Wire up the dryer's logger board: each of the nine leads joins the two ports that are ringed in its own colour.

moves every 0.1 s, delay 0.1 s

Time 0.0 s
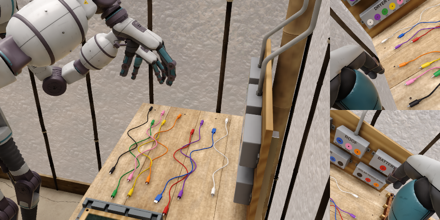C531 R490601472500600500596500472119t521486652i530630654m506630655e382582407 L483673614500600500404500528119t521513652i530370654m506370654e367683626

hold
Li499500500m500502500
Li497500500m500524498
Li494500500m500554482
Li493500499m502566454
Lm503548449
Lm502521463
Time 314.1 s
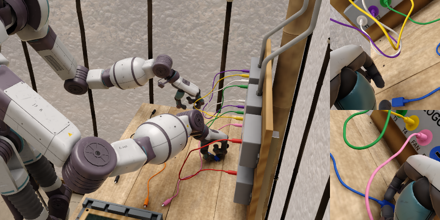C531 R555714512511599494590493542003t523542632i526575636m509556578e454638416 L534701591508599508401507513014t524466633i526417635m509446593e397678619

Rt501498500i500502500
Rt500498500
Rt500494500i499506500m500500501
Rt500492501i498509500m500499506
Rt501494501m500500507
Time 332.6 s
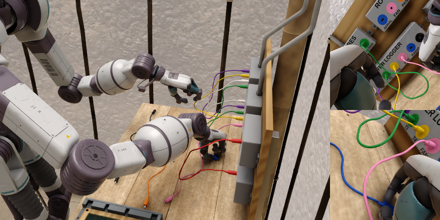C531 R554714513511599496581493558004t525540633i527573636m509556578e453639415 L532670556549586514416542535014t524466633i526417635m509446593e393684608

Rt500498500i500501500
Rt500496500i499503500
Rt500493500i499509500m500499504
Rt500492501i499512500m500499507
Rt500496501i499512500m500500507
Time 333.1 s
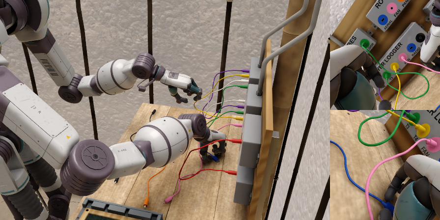C531 R554714513512599495581493558015t525533633i526581636m509554582e453639415 L532670556550586514417543535014t524466633i526417635m509446593e393684608

Rt499499501m500500508
R500501500i500499500m500500507
Ri500496500m500500506
hold
Ri500498500
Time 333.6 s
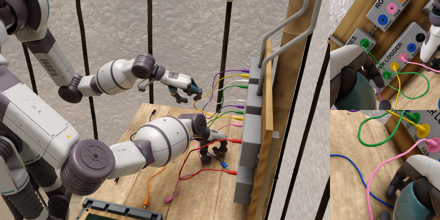C531 R554714513511599495582493558017t524532633i525583635m509555592e453639415 L532670556550586514417543535014t524466633i526417635m509446593e393684608

R501497499
R501492498
R505482493
R508475489t500501500
R510475488t500502500
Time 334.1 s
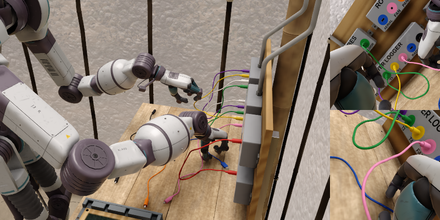C531 R555708511512599495582493557016t524532634i526583635m509555592e454636413 L532670556550586514417543535014t524466633i526417635m509446593e394684608

R507483490
R504493494
hold
hold
hold
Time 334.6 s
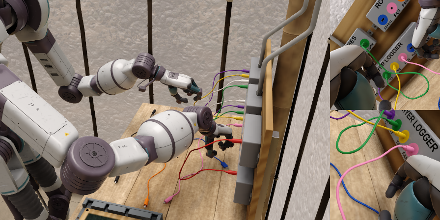C531 R557703508511599495581493558015t524534634i526583635m509555592e455634411 L532670556550586514417543535014t524466633i526417635m509446593e393684608

R499499497499502498500
R498497494499503495500
R496494490498506492500
R495492487497508489500e486510487
R494490486496509487500e484512487
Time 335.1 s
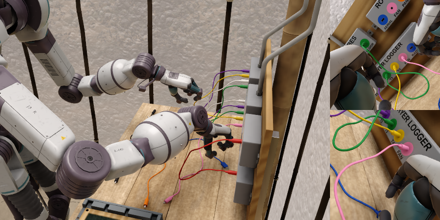C531 R557701504521597491585487552015t524534634i526583635m509555592e451637408 L532670556550586514417543535014t524466633i526417635m509446593e393684608

R495491485496509486500e482514490
R498499486497508487500
R502507487497507489500
R504514492
R505512497
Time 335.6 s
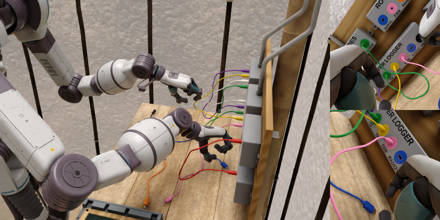C531 R557701498537591483587473542015t524534634i526583635m509555592e443644406 L532670556549586514416542535014t524466633i526417635m509446593e393684608

R504507499
hold
hold
hold
hold
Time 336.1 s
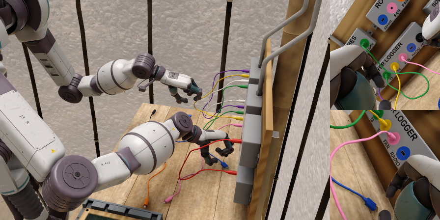C531 R558703497537591483586473542015t524534634i526583635m509555592e443644406 L532670556550586514417543535014t524466633i526417635m509446593e393683608

R504506503500500502500
R508512507501499506500
R511518511502498509500
R512521511502498511500
R509520507503499513500
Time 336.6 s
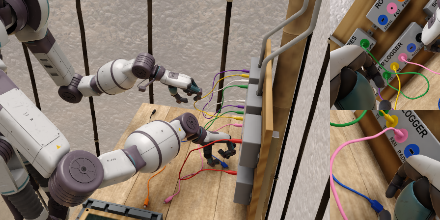C531 R561710501527595485588481544015t524534634i526583635m509555592e448643412 L532670556549586514416543535014t524466633i526417635m509446593e393683608

R506516503504499513500e516488510
R502511500503499510500
R500508499502500506500
R500506499
hold
